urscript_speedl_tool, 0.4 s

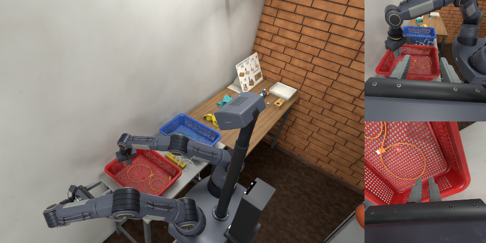R -265 1194 953, -6 99 12, -89 0 -46, 13. L -303 984 642, 60 26 76, 78 3 -63, 60. Base. Camera 2157, 4 66 75, 100 -6 0

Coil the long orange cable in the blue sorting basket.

speedl(in_tool([0.006, 0.006, 0.188, 0.01, 0.00, -0.01]), a=5) # right
rq_move(225) # right
speedl(in_tool([0.000, 0.000, 0.001, 0.00, 0.00, 0.00]), a=5) # left
rq_move(116) # left
set_base([0.000, 0.000, 0.000])
